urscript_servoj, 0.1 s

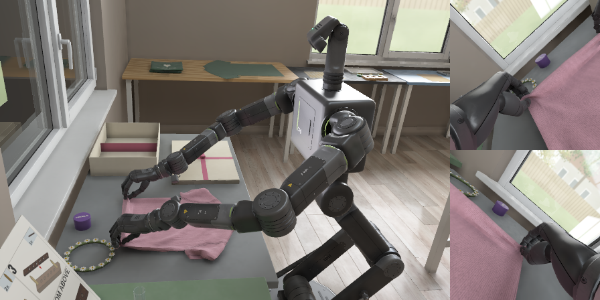R joints 58 26 -80 65 -10 -29 85, 686 -133 26, 49 9 -87, 86 14 50, 0, tips 17 48 121, 20 60 126, 4 55 124, -12 52 122, -27 54 109. L joints 63 31 -81 65 20 -20 56, 686 155 41, 39 -13 -91, -87 29 -41, 0, tips 16 -43 122, 21 -59 126, 4 -58 125, -13 -53 122, -27 -54 109. Torso joints 295. Base. Camera 555 1173 812, -16 -90 -41, -99 15 5
servoj([1.0062, 0.4573, -1.3909, 1.1378, -0.1813, -0.5086, 1.4871]) # right
rq_move(255) # right
set_thumb([0.017, 0.048, 0.121]) # right
set_index([0.020, 0.060, 0.126]) # right
set_middle([0.004, 0.055, 0.124]) # right
set_ring([-0.012, 0.052, 0.122]) # right
set_little([-0.027, 0.054, 0.109]) # right
servoj([1.0924, 0.5378, -1.4193, 1.1312, 0.3575, -0.3428, 0.9720]) # left
rq_move(255) # left
set_thumb([0.016, -0.043, 0.122]) # left
set_index([0.021, -0.059, 0.126]) # left
set_middle([0.004, -0.058, 0.125]) # left
set_ring([-0.013, -0.053, 0.122]) # left
set_little([-0.027, -0.054, 0.109]) # left
set_torso([0.295])
set_base([0.000, 0.000, 0.0000])

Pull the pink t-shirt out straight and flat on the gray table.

servoj([0.9956, 0.4497, -1.3824, 1.1202, -0.1993, -0.4965, 1.4944]) # right
rq_move(254) # right
set_thumb([0.018, 0.060, 0.116]) # right
set_index([0.020, 0.045, 0.121]) # right
set_middle([0.004, 0.051, 0.123]) # right
set_ring([-0.013, 0.052, 0.122]) # right
set_little([-0.027, 0.055, 0.109]) # right
servoj([1.0917, 0.5357, -1.4184, 1.1283, 0.3565, -0.3422, 0.9721]) # left
set_thumb([0.019, -0.066, 0.111]) # left
set_index([0.020, -0.043, 0.119]) # left
set_middle([0.004, -0.050, 0.122]) # left
set_base([0.000, 0.000, 0.0001])
